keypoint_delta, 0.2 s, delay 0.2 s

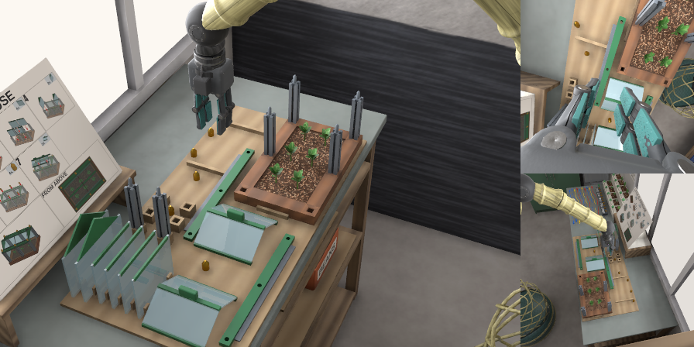R -106 939 1280, 1 100 0, 90 -1 -43, 36. Camera 1188, 0 65 76, 100 1 0

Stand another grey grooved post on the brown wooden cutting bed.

R437502425498501498498501498
